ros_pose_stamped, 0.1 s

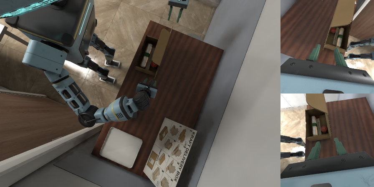R 525 -171 232, 10 67 -74, 99 -5 9, 46. L 556 248 241, 4 -68 -73, -100 -5 0, 46. Base. Camera 504 -337 1127, -2 9 -100, 96 28 0
right_pose: {position: {x: 0.5255, y: -0.1713, z: 0.2319}, orientation: {x: -0.664, y: -0.654, z: -0.290, w: 0.219}}
right_gripper: {position: 0.0459}
left_pose: {position: {x: 0.5557, y: 0.2483, z: 0.2412}, orientation: {x: 0.674, y: -0.641, z: 0.268, w: 0.252}}
left_gripper: {position: 0.0463}
base: {forward: 0.0000, left: 0.0000, turn_left: 0.000}

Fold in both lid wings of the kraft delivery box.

right_pose: {position: {x: 0.5410, y: -0.1595, z: 0.2338}, orientation: {x: -0.678, y: -0.648, z: -0.257, w: 0.233}}
left_pose: {position: {x: 0.5614, y: 0.2493, z: 0.2315}, orientation: {x: 0.632, y: -0.694, z: 0.280, w: 0.202}}
